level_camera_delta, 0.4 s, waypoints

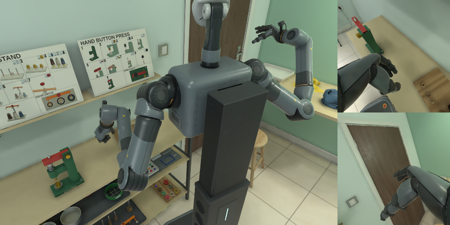R 474 309 1237, -76 42 49, 40 -29 87, 96, tips 17 -13 122, 29 106 123, 6 107 125, -18 107 121. L -323 737 920, 25 79 56, 82 -48 31, 26, tips 17 -25 124, 25 -68 125, 6 -68 125, -13 -40 66. Base. Camera 946, -1 54 84, 100 1 0

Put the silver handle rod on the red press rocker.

R500500500 L528514587488529517491t500493498i500505499m500504499r500499498 B500500500
